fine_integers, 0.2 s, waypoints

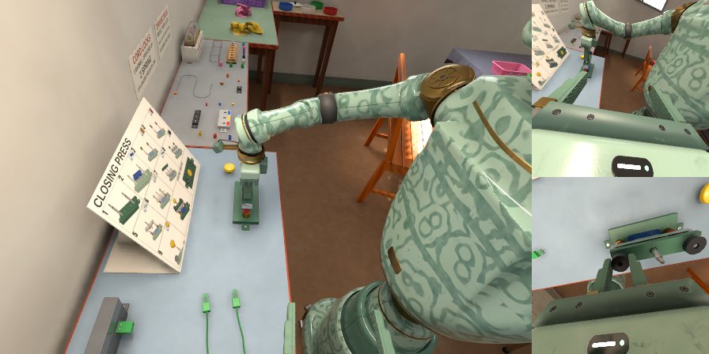R 474 -241 132, 0 0 -100, 0 -100 0, 29. L 358 172 314, -14 -97 -18, -99 12 10, 110. Base. Camera 503 326 738, -10 -71 -70, -99 4 10
47370,-24097,13191,31409,-45,10,2884,35832,17164,31424,12819,-13387,9537,11000,0,0,0

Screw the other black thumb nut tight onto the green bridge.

47226,-23974,13245,31411,-48,-18,2293,35831,17181,31450,12801,-13371,9555,11000,-3,-11,-2
